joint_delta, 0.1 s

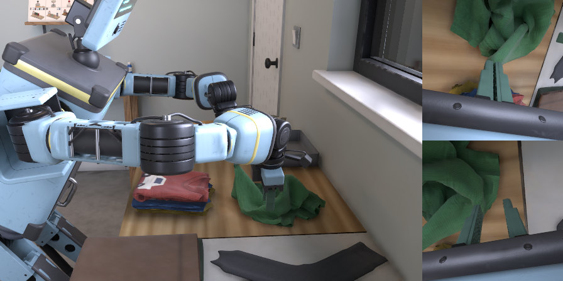R joints 128 34 -106 83 -77 71 -135, 599 -172 75, 4 18 -98, 3 -98 -18, 32. L joints 110 26 -78 101 -102 75 -107, 535 14 107, 19 -37 -91, -5 -93 37, 2. Torso joints 365. Base. Camera 415 -1096 602, 4 93 -36, 100 -4 0

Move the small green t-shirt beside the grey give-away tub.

R511482506457512535478503 L498509501508501500499498
